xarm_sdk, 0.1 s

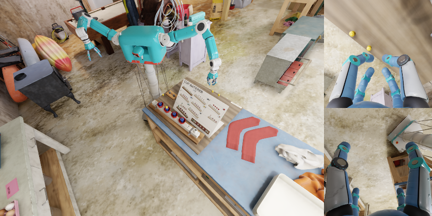R 310 -375 1236, 1 1 -100, 1 100 1, 126, tips 0 -73 123, 72 0 123, 0 72 123, -72 0 123. L 193 721 958, 1 -1 -100, 85 -53 1, 27, tips 0 20 123, 20 0 124, 0 -20 123, -20 0 123. Base. Camera 1203 718 1849, -55 -31 -78, -33 94 -14
right.set_servo_cartesian([309.9, -374.8, 1235.9, 179.2, 0.7, 179.2])
right.set_gripper_position(850)
right.move_thumb(0.0, -72.6, 123.2)
right.move_index(72.4, 0.0, 123.3)
right.move_middle(0.0, 72.4, 123.3)
right.move_ring(-72.5, 0.0, 123.2)
left.set_servo_cartesian([193.1, 721.2, 958.1, 179.4, 0.2, 57.8])
left.set_gripper_position(179)
left.move_thumb(0.0, 20.1, 123.3)
left.move_index(20.1, 0.0, 123.5)
left.move_middle(0.0, -19.9, 123.1)
left.move_ring(-20.3, 0.0, 122.8)
base.move(0.0, 0.0, 0.0)

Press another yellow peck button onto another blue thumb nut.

right.set_servo_cartesian([310.0, -374.8, 1235.8, 179.3, 0.7, 179.2])
right.move_thumb(0.0, -72.5, 123.2)
right.move_index(72.3, 0.0, 123.3)
right.move_middle(0.0, 72.3, 123.3)
right.move_ring(-72.3, 0.0, 123.3)
left.set_servo_cartesian([177.5, 735.1, 915.5, 179.1, -0.2, 59.5])
left.set_gripper_position(181)
left.move_thumb(0.0, 20.7, 123.4)
left.move_index(20.2, 0.0, 123.5)
left.move_middle(0.0, -20.6, 122.8)
left.move_ring(-20.4, 0.0, 122.8)
base.move(0.1, 0.0, 0.0)
